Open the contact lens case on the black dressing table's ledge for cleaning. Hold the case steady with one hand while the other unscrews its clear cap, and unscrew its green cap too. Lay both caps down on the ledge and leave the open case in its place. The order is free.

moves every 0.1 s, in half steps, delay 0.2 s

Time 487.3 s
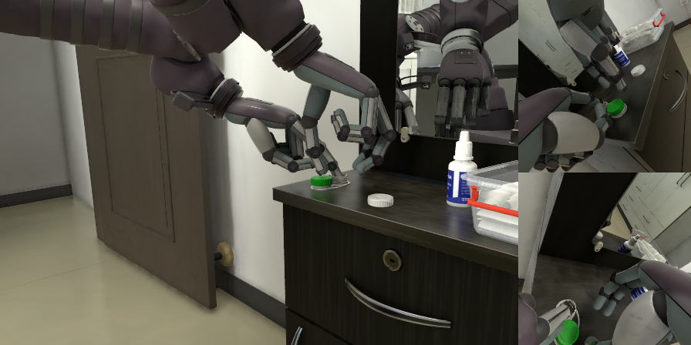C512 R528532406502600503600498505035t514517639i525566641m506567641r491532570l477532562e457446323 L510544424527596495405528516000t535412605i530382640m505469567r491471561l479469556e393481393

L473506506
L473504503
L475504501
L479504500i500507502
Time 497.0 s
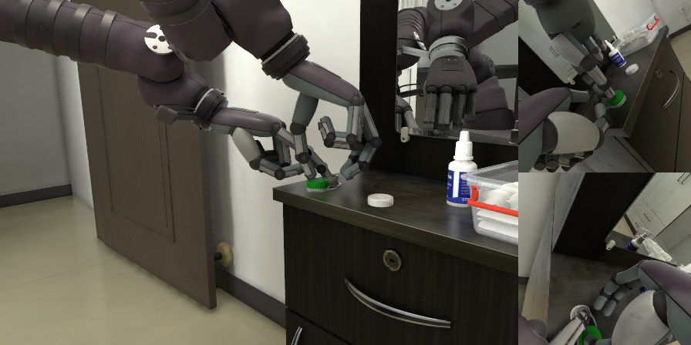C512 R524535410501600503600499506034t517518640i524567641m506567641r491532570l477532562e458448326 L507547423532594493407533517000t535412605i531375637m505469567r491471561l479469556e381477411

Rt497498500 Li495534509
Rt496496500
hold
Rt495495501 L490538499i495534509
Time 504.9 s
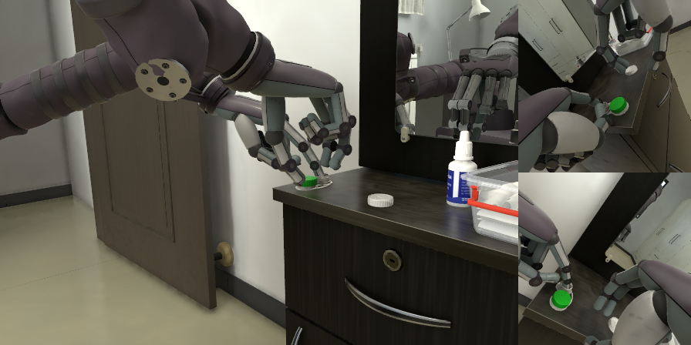C512 R517531395526595517581469550035t515517640i524567641m506567641r491532570l477532562e445436303 L505544425522597487405524521000t535412605i529383640m505469567r491471561l479469556e381517421

R478518480507480493500e553568403 L495506490502486504500
R480514474508480491500e563598374 L497506489502486504500i500503501
R483510471509480490500e567626358 L495506487503486503500
R483506468511480488500e559652354 L495506487503484503500
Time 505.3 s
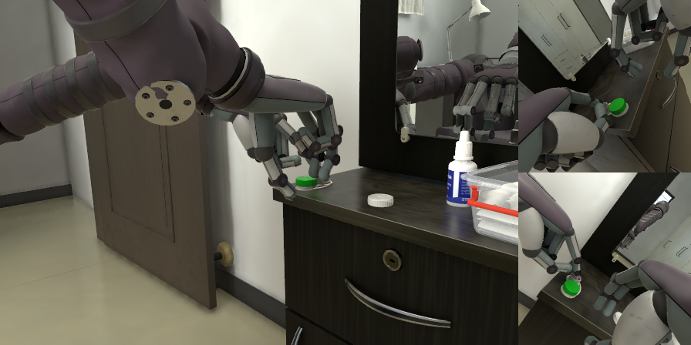C512 R513535392527594522573465559035t515517640i524567641m506567641r491532570l477532562e452445288 L505544424523597489404524514000t535412605i529383641m505469567r491471561l479469556e378520424

R482512470512478489500e552684356 L496506486501482501500
R480522468512476489500e540712364 L498506485501482501500
R479528470512474489500e524730378 L498506485501482501500
R479538470514472488500e502740397 L498504485503480503500
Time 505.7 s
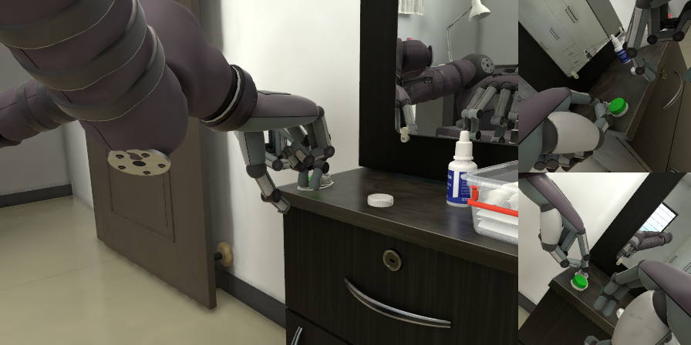C512 R511537388529591529565458564035t515517640i524567641m506567641r491532570l477532562e460463270 L505544422524597492403524507000t535412605i530383640m505469567r491471561l479469556e377521425

R477546471515470487500e479734416 L496504486503480503500
R476558473516468488500e459720435 L498504485502480504500
R476566476516466488500e444690449 L498504487502482504500i500503501
R481568480516468488500e440656465 L499504489502486504500e504496496
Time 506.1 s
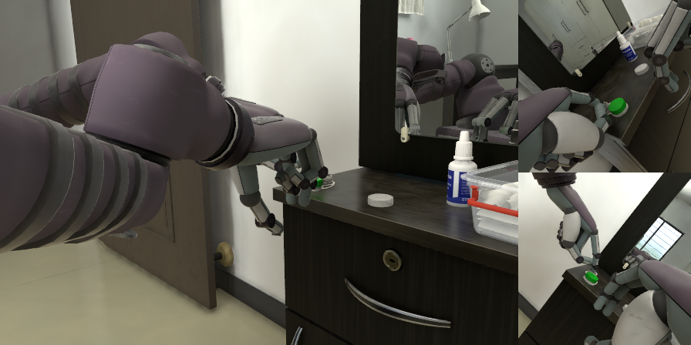C512 R507544383529586542550449570035t515517640i524567641m506567641r491532570l477532562e460508249 L505544419525597496403525495000t535412605i529383640m505469567r491471561l479469556e376523425

R487564485515472489500e448616477 L498504493e501492499
R490550491511478494500e463576488
R493530496e480540495
Re491516498
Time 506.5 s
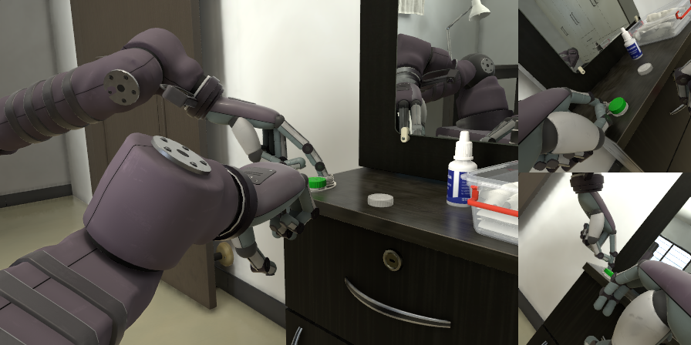C512 R504553381527581552535441573035t515517640i524567641m506567641r491532570l477532562e453527245 L505544418525597498404524489000t535412605i530382640m505469567r491471561l479469556e377523425

Li499504501
hold
hold
Rt500501500i500501500
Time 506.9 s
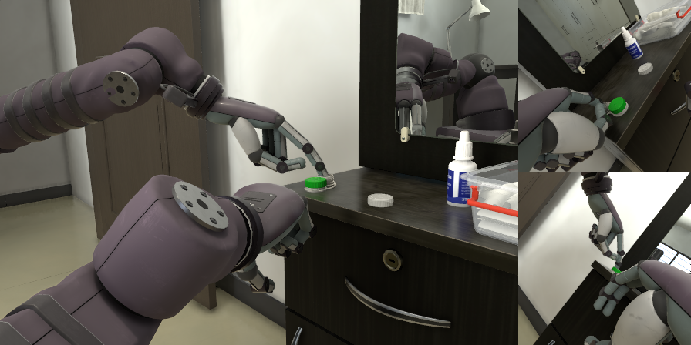C512 R504557381525579556531439573035t515517640i524567641m506567641r491532570l478532562e450532244 L505544418525597498404524488000t535412605i530382640m505469567r491471561l479469556e377523425

Rt518510501i501514502m500505502r500500502
Rt546531493i503547499m501527508r500498519l500498508
Rt559555475i503567488m500571499r496530560l496507536 Li499504502
Rt542572456i502571471m498590478r492594561l486552556
Rt501574448i500547471r492622524l481595532
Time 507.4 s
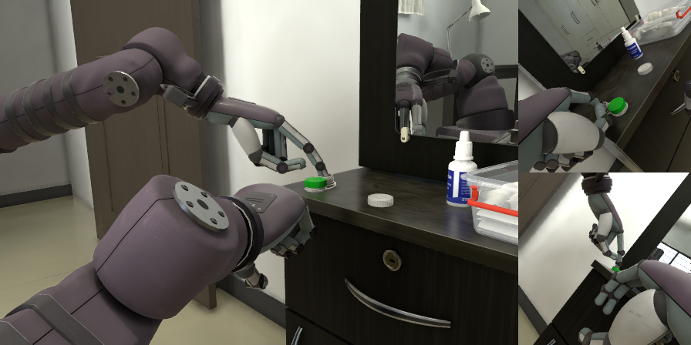C512 R504557381524579556531439573038t535527640i525585643m506575644r491530575l478531564e450532244 L505544418525597498404524488000t535412605i529382640m505469567r491471561l479469556e377523425

R499498499501500499500t483549465m498533476r494600479l486594496
Rt488521484i500507492m499510489r498545472
Rt493506497i500502497m500506494
Rt497502499m500503497l500504496
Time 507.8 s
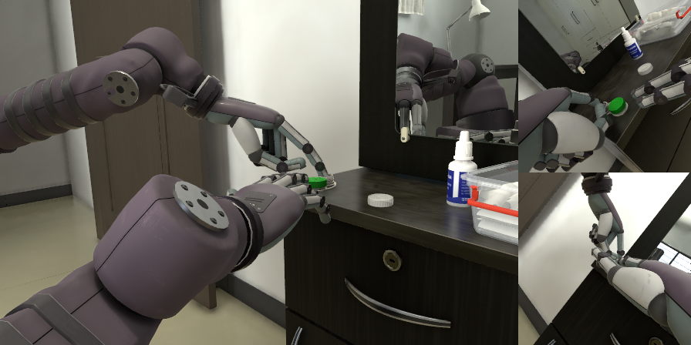C512 R503557381525579556531439573034t569613586i527657613m504665623r483646625l459617612e450532244 L505544418525597498404524488000t535412605i529382640m505469567r491471561l479469556e377523425

Rt498501500i502501498r500501499l500502498
Rt506496502i505502497m501501498r499501499l499501499 Li500504502
Rt511489508i507503496m501503496r497502497l496501498
Rt510487511i507503496m501504495r495503496l492502497
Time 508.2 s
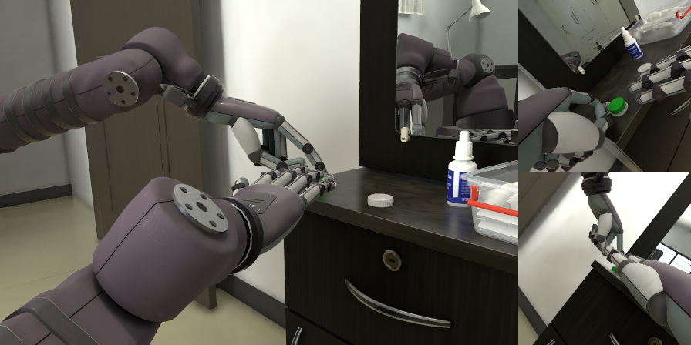C512 R504557381525579556530438573032t563618583i528659610m504671616r482661611l459635597e450533244 L505544418525597498404524488000t535412605i529382640m505469567r491471561l479469556e377523425

Rt507488511m501504496r495503496l490502496 Li500503501
Rt504492506l492501497
Rt502496503
Rt502496502
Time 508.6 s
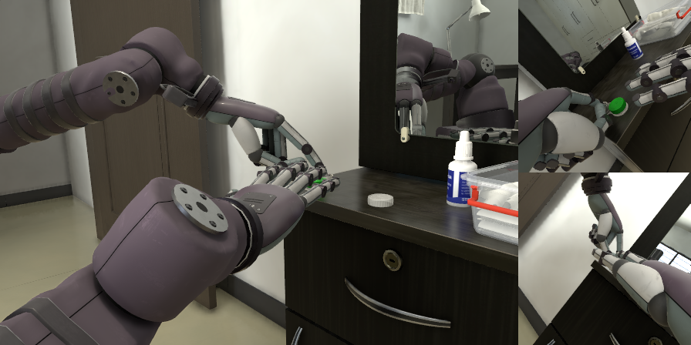C512 R504557381525579556530438573050t574604595i536662605m505676610r476665606l449637593e450533244 L505544418525597498404524488000t535412605i530382641m505469567r491471561l479469556e377523425

R499498501i500498502r500499501
R500502506501500496500t500499500i500498503m500499502r500499502
R502508513504500493500t497503499i500497504r500498503l500499501 Li499503500
R507516520505502488500t495504498i500497504r500498503e490574523
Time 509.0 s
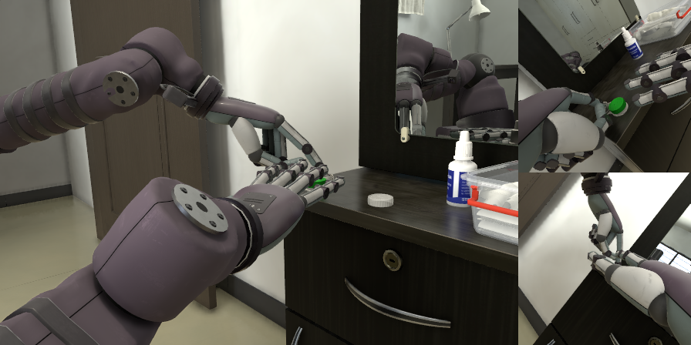C512 R504557381525579556530438573054t576600597i536662606m506676610r476665606l447637592e450533244 L505544418525597498404524488000t535412605i530382640m505469567r491471561l479469556e377523425

R507520525506502484500t494504498e482598532 Li499504501
R509522529508504483500t496502499i500498502m500501499r500499501e472616542
R509522529509504481500t497502499i500498502e465616547 Li499505502
R507520525508504483500i500498502e464602546 Li500504502
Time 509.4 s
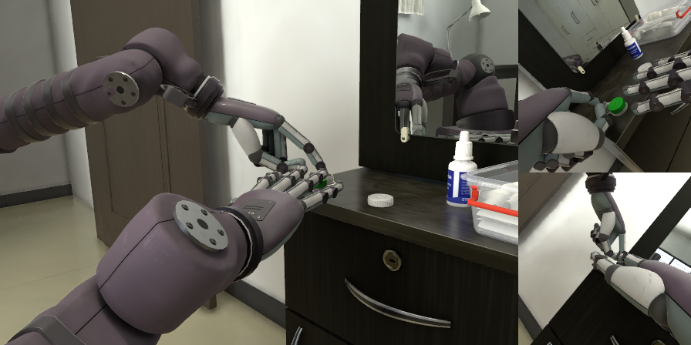C512 R505559383529576558528435571048t571603595i536658610m506673614r476663610l447634596e449542247 L505544418525597498404524488000t535412605i529382639m505469567r491471561l479469556e377523425

R505516518506502487500t507495502i500503497m500499501r500501499e468580538
R502508513e480550525
Rm500499501e491524513
hold
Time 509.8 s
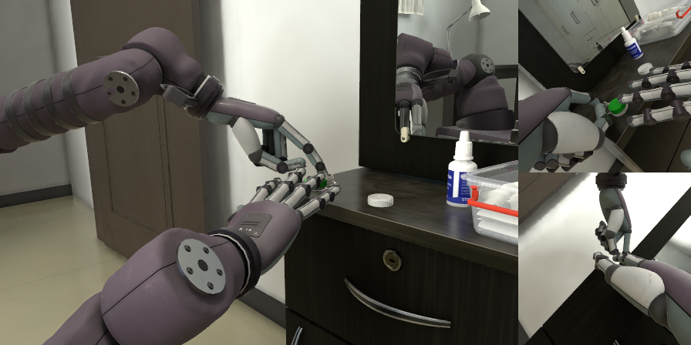C512 R506562388537570561523430568046t570604595i536657612m506674613r476662610l447634596e443559254 L505544418525597498404524488000t535412605i530382640m505469567r491471561l479469556e377523425

hold
hold
R500500503501500499500i500495505m500494507r500497504l501499501 Li499505501
R499504507
R501506511501500496500i500496505
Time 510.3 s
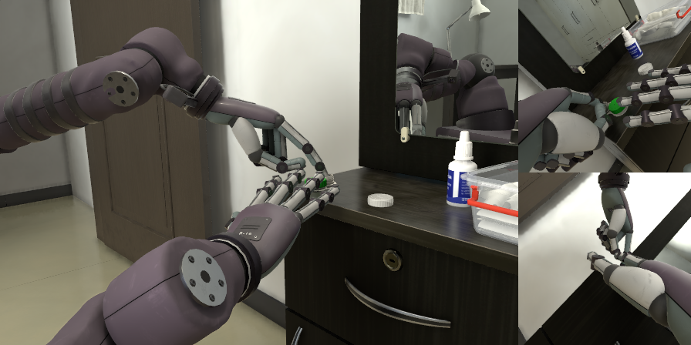C512 R507563389538569561522429567052t576599597i536660609m506672614r476663609l448634596e442562256 L505544418525597498404524488000t535412605i530382640m505469567r491471561l479469556e377523425

R499506513501500496500r500497502l500500499
R499506513504500496500r500497502l499500499 Li499505502
R501506511i500503496m500501499r500502498l498505493
R500504508503500497500t499501500i500503497m500499500r500498502l499505494
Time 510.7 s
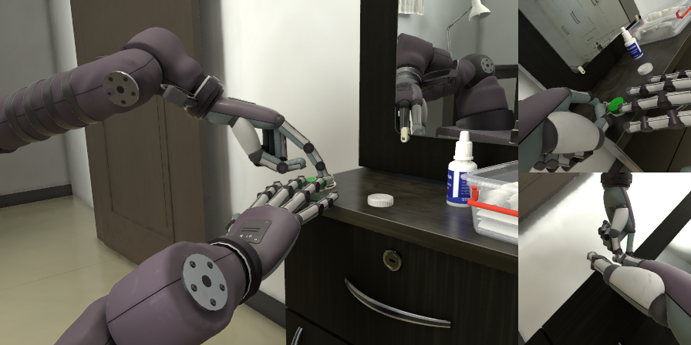C512 R507564390539568562521428566047t576599597i536656614m506667621r476659614l449630602e442564258 L505544418525597498404524488000t535412605i529383640m505469567r491471561l479469556e377523425

R503502506t496503499i500502497r501497504
R503498503500498497500t494504498m500499501e499504504 L497504503499504501500
R506496500501496499500t495504498m500497504e503498500 L496506507499508501500
R506496497501494499500t496503499i500499502m500496504r500499500e507490495 L496506510496514502500
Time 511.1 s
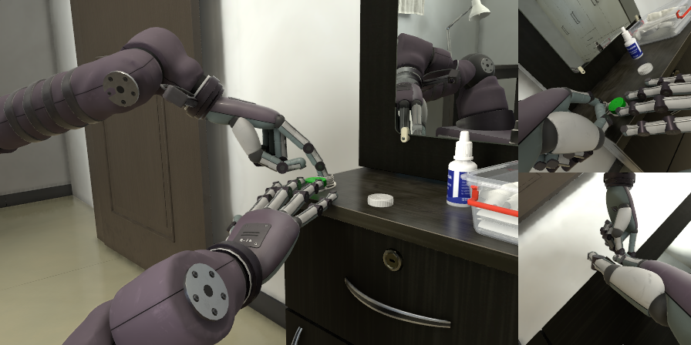C512 R507565392540567563519427565046t575600597i536657612m506666621r476656616l449631600e441567260 L505544418525597498404524488000t535412605i529383640m505469567r491471561l479469556e377523425

R508498497500494500500t497502499i500498502e514482491 L496506513494518503500i500504502
R508498497500492500500e518474489 L497506516494522503500
R510498498499492501500i500499501m499498502r500498502e521472489 L498504517494522503500
R510498498499492501500t508494503i500499501m499503497r500502498l500499500e522470488 L499504516494522503500i500506503
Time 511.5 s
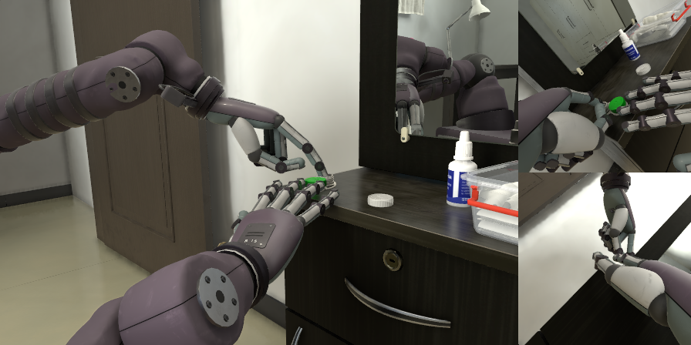C512 R509564392539566565516426565040t569605594i536656614m507663624r477655618l449631600e442565259 L505544419525597494403524495000t535412605i529381640m505469567r491471561l479469556e376522425

R511498497499492501500t508495503m499504496e522468488 L499504516494522503500
R510498495500492500500t507495502m498505496l501496504e522466488 L499504513494524503500
R511500497500492500500m498504497l499501498e522464488 L499504513494524503500i500505502
R511500497499492501500m498502498l498502496e524462489 L499504513494522503500i500504501
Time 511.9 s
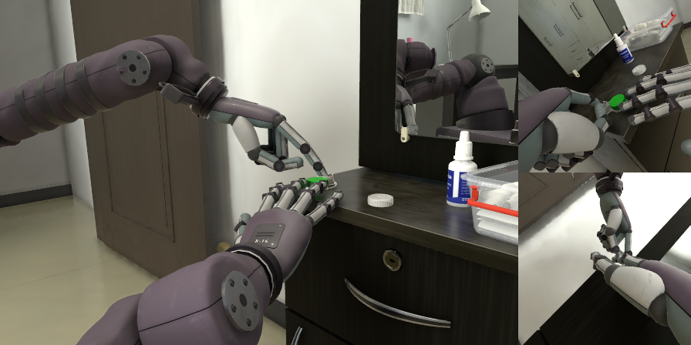C512 R510564391536566566514426566044t574601596i535655615m507665623r477656616l450630602e445561257 L505544421524597489403524505000t535412605i529381640m505469567r491471561l479469556e377521425

R511502497499492504500l497503495 L499506513494520503500i500504501
R508500497499494504500m499498501l498503495 L500504508494518503500
R508502497m499497502l498503495 L499504507497516503500i499507502
R504502498499498501500m499497503l498503494
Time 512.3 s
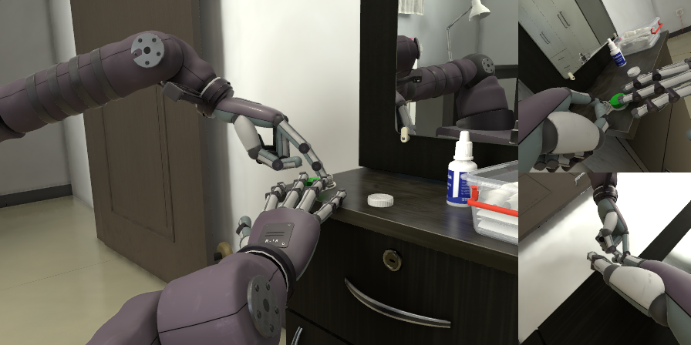C512 R512564391533565568510426567047t576599597i535654615m506668620r477657616l449629603e449554255 L505544423521596483404524517000t535412605i530380640m505469567r491471561l479469556e381517422

Rm498496503l499503494 Li500509502
Rm498501498l500501498
Rm498498500l501500499 Li501509503
Rm498499499l501500501 Li501509503
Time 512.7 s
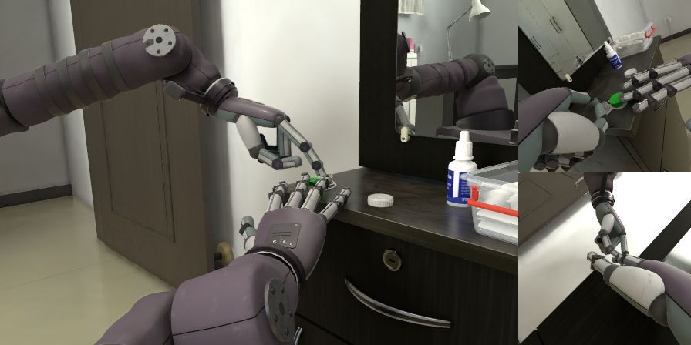C512 R512564391532565569508426566047t576599597i535654615m506668620r477657616l448631599e450552254 L506544424520596480405524521000t535412605i529382640m505469567r491471561l479469556e382515420

Rm498499500
R498500496m498498501 Li500507502
R497498492m499498502
R494498486499500501500m499497503
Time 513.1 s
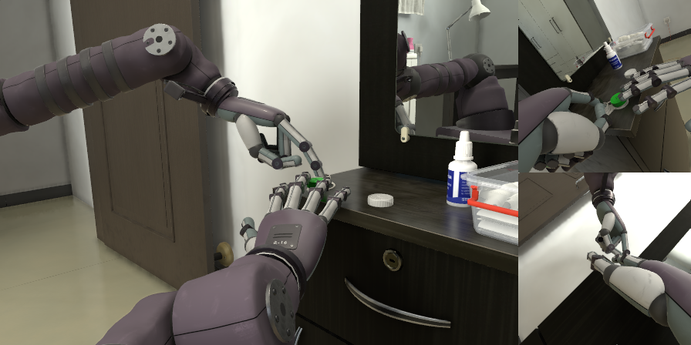C512 R512564391532566569509426567048t576599597i535654615m505669616r477657616l449631600e450552254 L506544424520596480405524522000t535412605i530384640m505469567r491471561l479469556e382515420

R492498485m499497504 Li499506502
R492498485m500497504 L497504497
R494498489500502503500m500497505 L498504496500500503500
R495500493 L501504493
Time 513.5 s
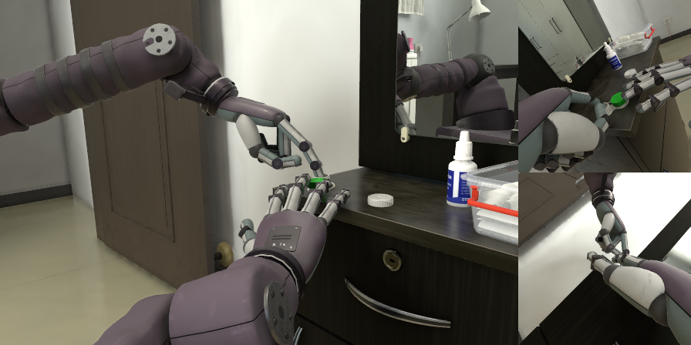C512 R512564389531566568509426567047t576599597i535654615m505667619r477657616l449631600e449550252 L506544424520596480406525522000t535412605i530385640m505469567r491471561l479469556e382515420

R494500495502504504500m501500501 L502506489500498503500i499505502
R494500495502504504500 L501506487
R494500495502504504500m501501499 L501506490i499503502
R494500495502504504500 L500508492502498504500i500502501
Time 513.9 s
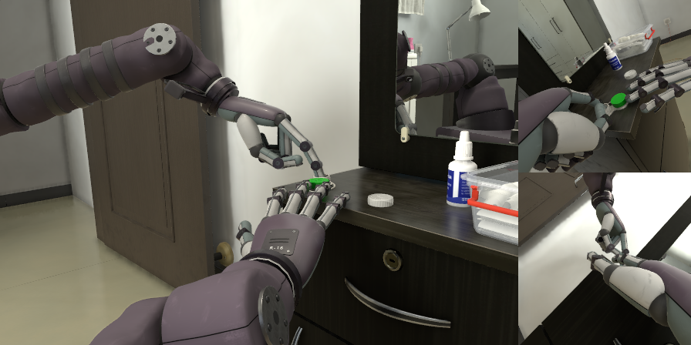C512 R511565387531566568511426567046t576599597i535654615m505665622r477657616l449631600e448551252 L506544423520596480405525521000t535412605i529386641m505469567r491471561l479469556e382515420

R494500495 L500510494
L497514497i499502501
L494518500i499503501
R499500501l500499501 L493524502
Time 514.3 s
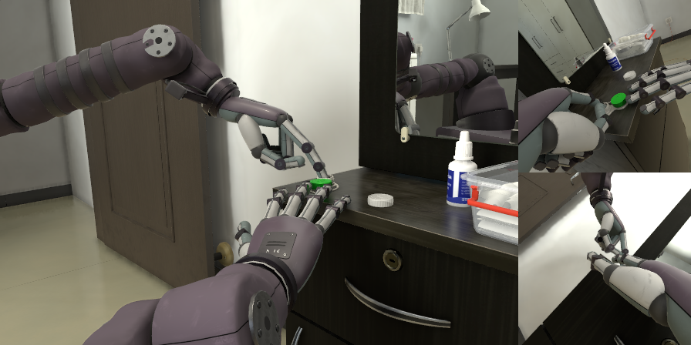C512 R510565386531567568514426566046t576599597i535654615m506666621r477657616l449631600e445554252 L507544422520596480405524520000t535412605i530383640m505469567r491471561l479469556e382515420

L493526502
R500498503 L493528502
R500498503 L493530502i497509504
R500498503 L493532502
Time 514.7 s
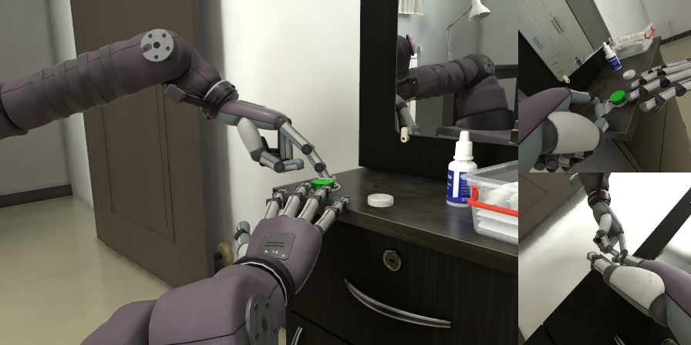C512 R510565386531566568514426566046t576599597i535654615m506666621r477657616l448631600e445554252 L506545422522596480405526520000t535412605i531378638m505469567r491471561l479469556e381517421

L493534502
R500498503 L494536500i496515506
L494536500i495517507
L493534499
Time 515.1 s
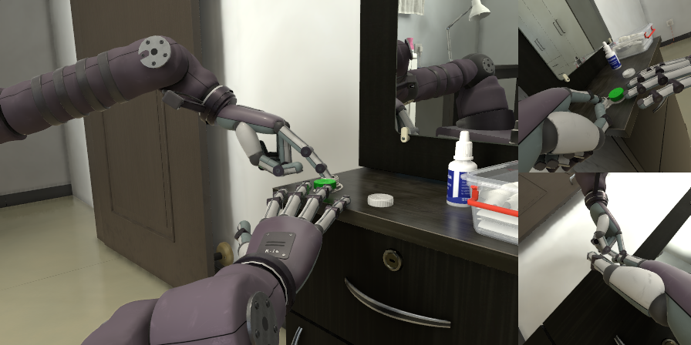C512 R510565387531566568514426566046t576599597i535654615m506666621r477657616l449631600e445555252 L506547423523595479406528520000t535412605i532372636m505469567r491471561l479469556e380519422

Rl500499501 Li495520507
R499500501 L494532500i495521508
Li494523508
L494530500i494524509
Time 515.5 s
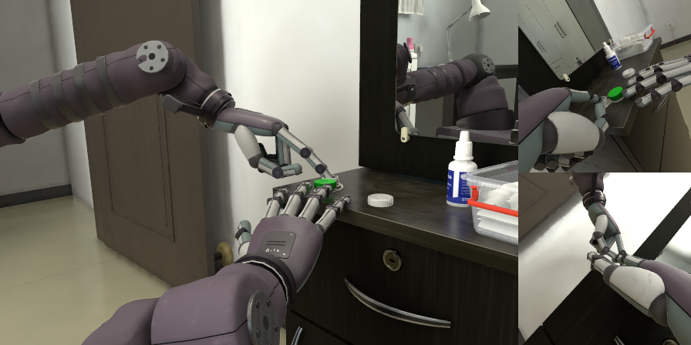C512 R510565387531566568514426566046t576599597i535654615m506666621r477657616l449631600e445555252 L506547422525595479406529520000t535412605i532371635m505469567r491471561l479469556e379520422

Li494526509
Li494527510
R499498501500500503500 L494532500i493529510
R499496501502500507500 L494534500i493530510
R497496503502502510500 L497536500i493531510
R497494503503502511500 L497538500i493533510
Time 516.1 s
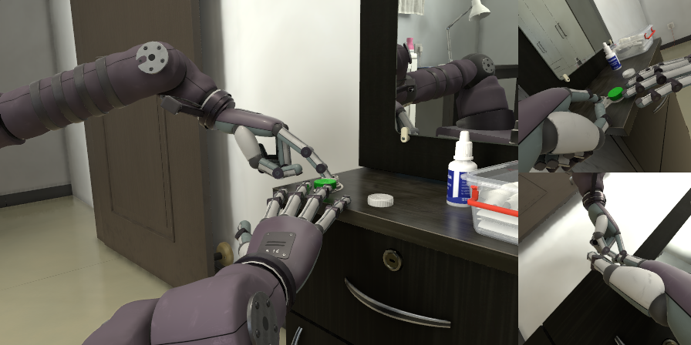C512 R510565387531566568514426566046t576599597i535654615m506666621r477657616l448631600e445555253 L506547422525594479407530520000t535412605i531372635m505469567r491471561l479469556e379520422

R497496503503502511500 L497540500i493534510
R500496503l500498502 Li493534510
R502498507 L496542499
R505500513502500504500
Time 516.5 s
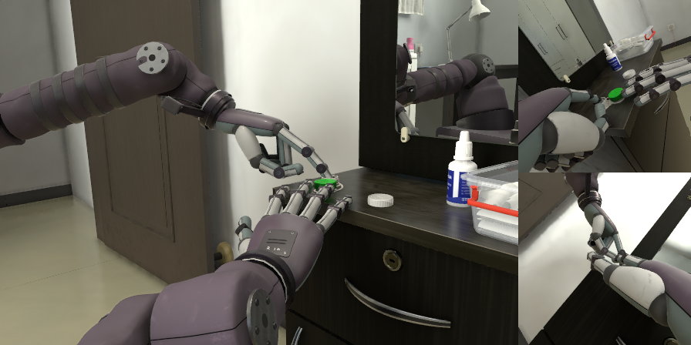C512 R510564388528567569519426564046t576599597i535654615m506666621r477657616l449631600e445556253 L507547422526594478407531520000t535412605i531374636m505469567r491471561l479469556e379520422

R505500518 L493542496
R507500522 L493542493i493533509
R508500526 L494542492
R511502529m498500500 L494542492
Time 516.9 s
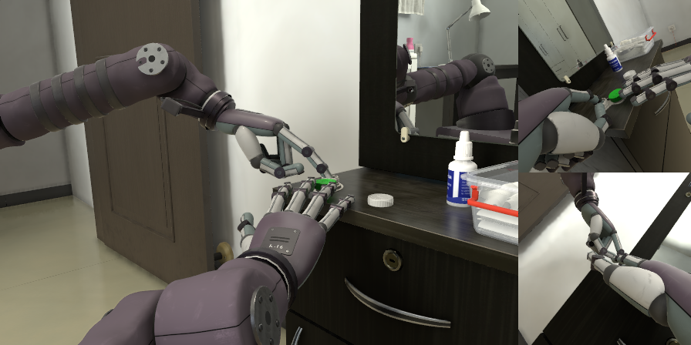C512 R510564389527566570520425563046t576599597i535654615m507666621r477657616l449631600e446557254 L507547422527594478407532520000t535412605i531375637m505469567r491471561l479469556e379520422

R513502531497500500500m497499501 L494542492
R513504533r501500501
R513504536496500499500m497498502 L494542489i497534509
R513504536494498497500m498497503r504499502 L494542486
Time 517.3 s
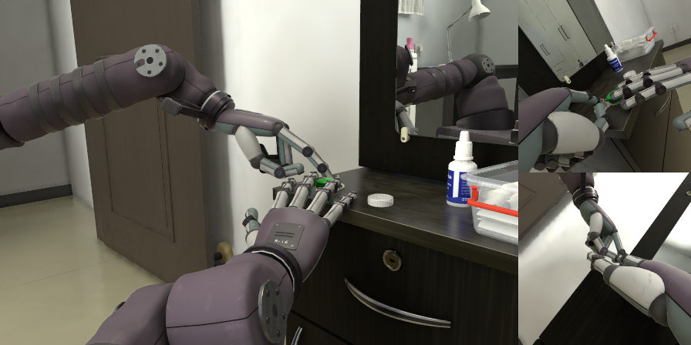C512 R512564393527566570520425562047t576599597i535654615m507668619r474657615l449631600e448560259 L507547422528594478407532519000t535412605i526375637m505469567r491471561l479469556e379521423

R514504535493498496500r505498503 L492542485i498533509
R513506533493498496500r505498503 L492544485
R514508532m500498503r504497504 L492544485i502534509
R511508532493498499500r503495505 L492544482t499500500i504534510
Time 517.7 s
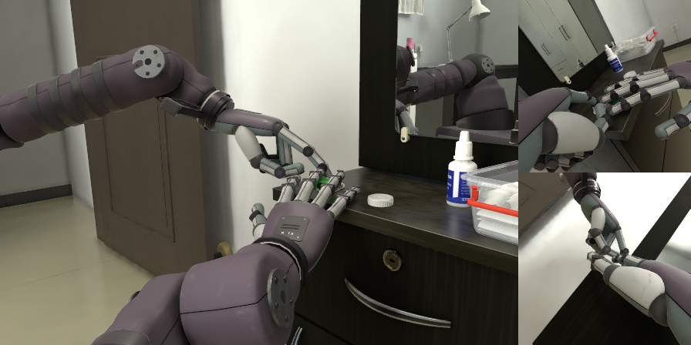C512 R514563398529565570519424563047t576599597i535654615m505667620r475659613l449630601e450561263 L507547421528594479407532518000t535412605i524375637m505469567r491471561l479469556e378521423

R508508526i500501499m499498503r503495505 Lt499500501i506534510
Li507534510
Ri499502498m499497502 Lt500501502i508535510
Rm498496503 Li509535510
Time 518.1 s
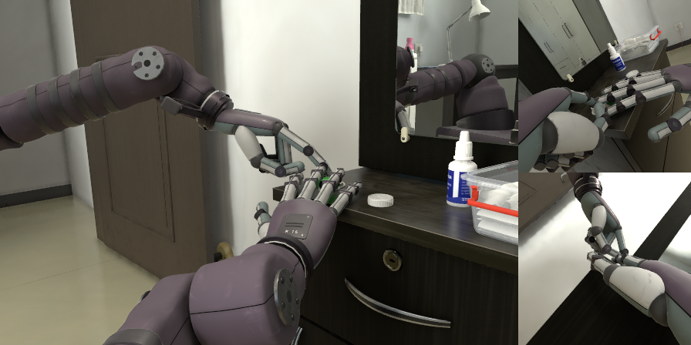C512 R516563400532563571516422561046t576599597i536653616m506667622r477657616l449630601e450563266 L507547422528594478406532515000t534411604i521374636m505469567r491471561l479469556e378521424

R501508517i499503497m498498502r501498502 Lt500502502i509536510
Ri500504497m498499501l501500500 Li510536510
hold
Ri501504496m498499501r500498502 Lt500502503i510537510
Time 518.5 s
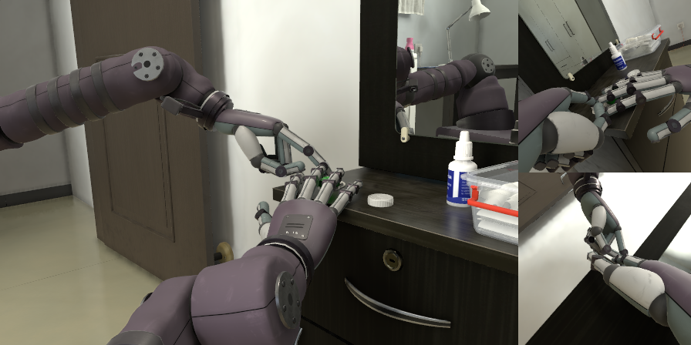C512 R516563401532562572515422560045t576599597i535653616m506666622r478656616l449630601e450564267 L507547422528593478406531514000t534411604i523374636m505469567r491471561l479469556e378521424

Ri501504495r500498502
Ri501503496l499500500 Li510537510
Ri501504495 Li508537509
Rr500498502 Lt501502503i508537509
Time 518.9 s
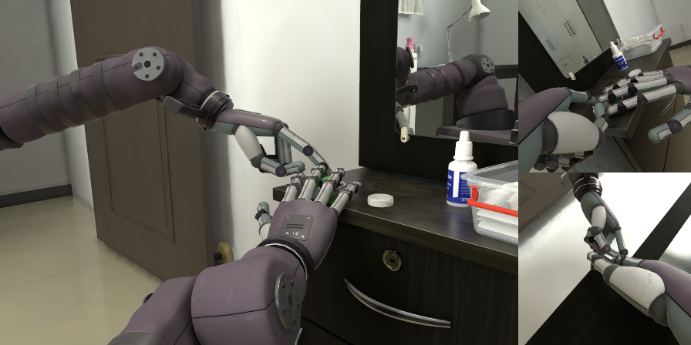C512 R517563401532562572515422560046t576599597i535653616m506667621r477657616l449631600e450564267 L507547423528593478406531513000t534411605i526374636m505469567r491471561l479469556e378521424

Ri501505495l500499502 Li509537509
Ri501505495m497498502
Rm497497502l500498502 Lt500503503i509536509
Ri502505494r500499501l500497503 Li509536509
